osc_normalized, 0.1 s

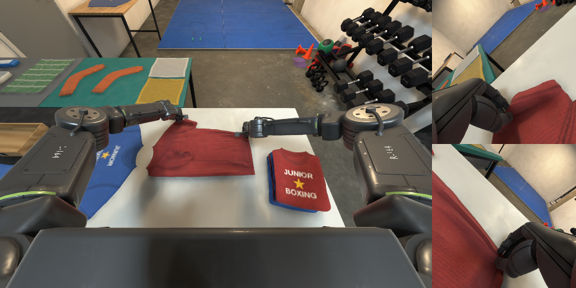R 575 -152 14, 1 0 -100, 100 0 1, 3, tips 13 34 103, 17 50 105, 3 49 105, -11 45 102, -23 46 92. L 672 198 16, 1 0 -100, -100 0 -1, 0, tips 13 -35 103, 17 -48 105, 3 -47 104, -11 -43 103, -23 -45 92. Base. Head 0 57. Camera 125 0 622, 55 0 -84, 0 -100 0

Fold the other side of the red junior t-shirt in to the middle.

[-0.008, -0.002, 0.019, 0.000, -0.020, -0.007, 1.00, 0.000, 0.000, 0.000, 0.000, 0.000, 0.000, 0.000, 0.000, 0.000, 0.000, 0.000, 0.000, 0.000, 0.000, 0.000, -0.019, -0.003, 0.032, 0.001, -0.012, 0.000, 1.00, 0.000, 0.000, 0.000, 0.000, 0.000, 0.000, 0.000, 0.000, 0.000, 0.000, 0.000, 0.000, 0.000, 0.000, 0.000, 0.000, 0.000, 0.000, 0.000, 0.000]
